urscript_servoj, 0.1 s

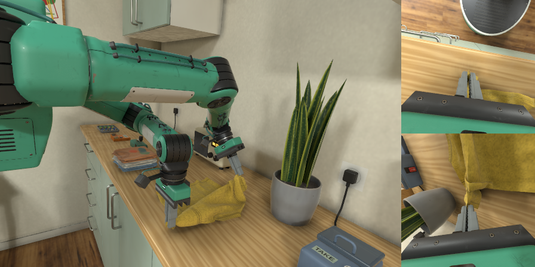R joints 90 -6 -124 50 -95 88 -129, 726 -56 91, 15 -57 -81, -9 81 -59, 2. L joints 64 -1 -93 96 64 -90 98, 403 -147 41, 0 0 -100, 0 100 0, 5. Torso joints 729. Camera 135 -647 436, 55 80 -25, 83 -55 8
servoj([1.5677, -0.1133, -2.1706, 0.8778, -1.6583, 1.5336, -2.2566]) # right
rq_move(250) # right
servoj([1.1236, -0.0165, -1.6181, 1.6796, 1.1215, -1.5788, 1.7083]) # left
rq_move(243) # left
set_torso([0.729])

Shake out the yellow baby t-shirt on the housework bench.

servoj([1.5338, -0.1446, -2.1768, 0.8359, -1.6655, 1.5257, -2.2536]) # right
rq_move(255) # right
servoj([1.1219, -0.0142, -1.6195, 1.6773, 1.1193, -1.5754, 1.7043]) # left
rq_move(239) # left
